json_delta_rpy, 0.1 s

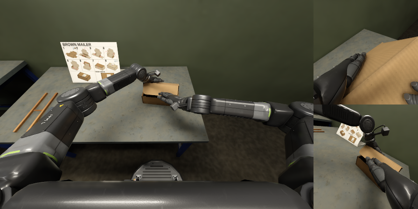R 406 -50 126, -3 37 -93, 94 33 10, 29, tips 56 104 74, 27 143 97, 5 153 102, -17 146 96, -40 124 85. L 597 2 78, -23 -24 -94, -93 35 14, 29, tips 56 -104 74, 27 -143 97, 4 -153 101, -18 -145 98, -40 -124 84. Base. Head 0 52. Camera 80 -1 616, 59 0 -81, 0 -100 0

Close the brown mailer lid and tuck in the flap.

{"right": {"position": {"x": 5.8, "y": -0.7, "z": -3.3}}}
